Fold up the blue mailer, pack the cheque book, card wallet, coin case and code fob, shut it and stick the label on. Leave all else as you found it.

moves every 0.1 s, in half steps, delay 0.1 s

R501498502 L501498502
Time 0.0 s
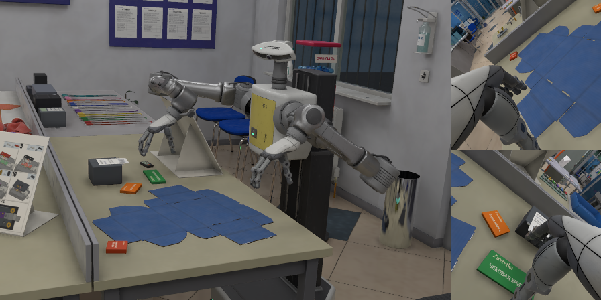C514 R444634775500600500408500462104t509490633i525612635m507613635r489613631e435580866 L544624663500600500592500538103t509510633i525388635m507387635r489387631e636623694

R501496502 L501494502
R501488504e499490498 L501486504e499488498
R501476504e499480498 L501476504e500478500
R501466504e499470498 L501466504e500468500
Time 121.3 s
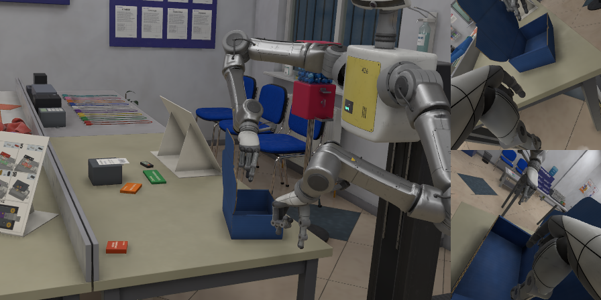C514 R530626686496598481497481402051t511505634i516597635m507547581r489544571e518531788 L552637591501600501556500417051t511495634i516403635m507453580r489456571e648604566

B453473497
B457475497
B466479498
B478487499
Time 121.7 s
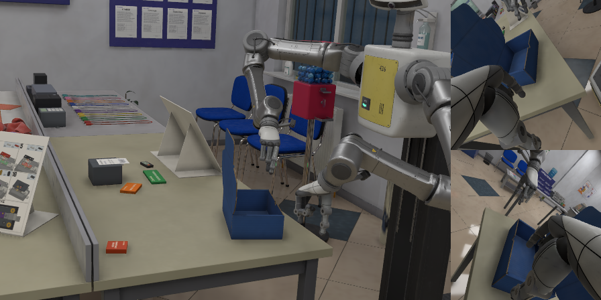C514 R548625704495598481496480402051t511505634i516597635m507547581r489544571e535531805 L569636609500600500556500417051t511495634i516403635m507453580r489456571e663604582

hold
hold
hold
hold
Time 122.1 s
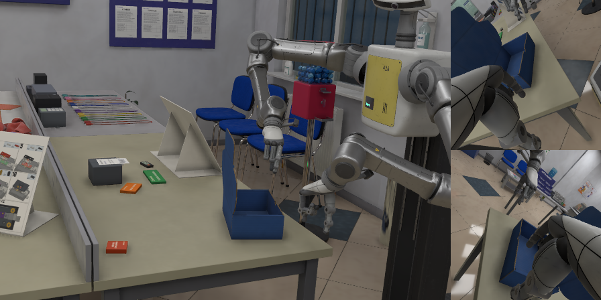C514 R550626706496598481496481402051t511505634i516597635m507547581r489544571e540531810 L570637611500600500555500417051t511495634i516403635m507453580r489456571e666605587

hold
hold
hold
hold
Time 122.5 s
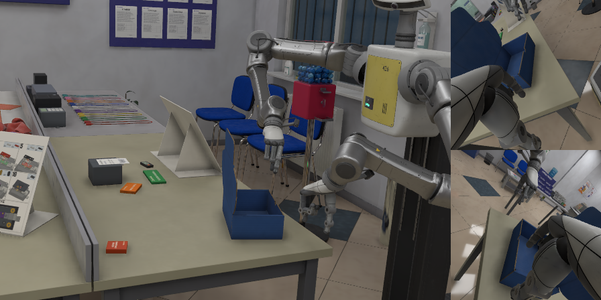C514 R550625706495598481496481402051t511505634i516597635m507547581r489544571e540531809 L571636612500600500555500417051t511495634i516403635m507453580r489456571e667604586

hold
hold
hold
Re504516511
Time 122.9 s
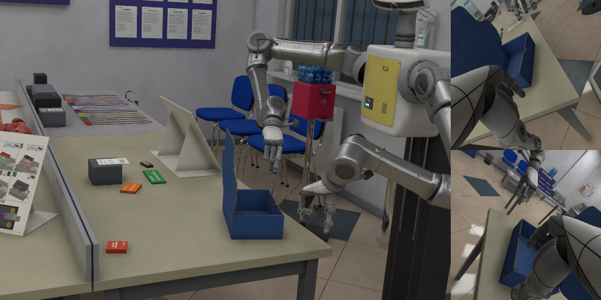C514 R550626706495598481496481402051t511505634i516597635m507547581r489544571e540531810 L571637611500600500555500417051t511495634i516403635m507453580r489456571e667604586

Re508530525
Re510536526
Re509536527
Re509536522
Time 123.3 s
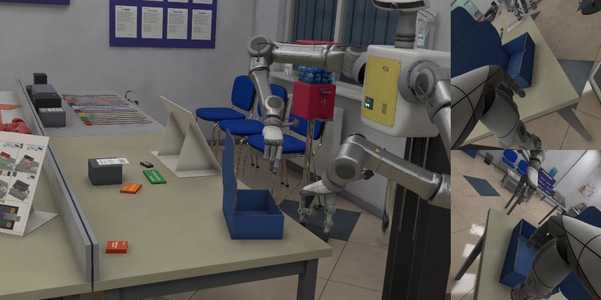C514 R550626706496598481496481402051t511505634i516597635m507547581r489544571e541535813 L571637612500600500555500417051t511495634i516403635m507453580r489456571e667605586

Re511536522
Re514542523
Re512536519
hold
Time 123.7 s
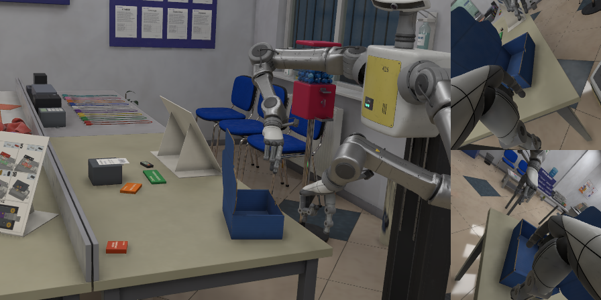C514 R550626706496598481496481402051t511505634i516597635m507547581r489544571e544543818 L571636611500600500555500417051t511495634i516403635m507453580r489456571e667605586

hold
hold
R478504517503508501500
R452508534506516504500
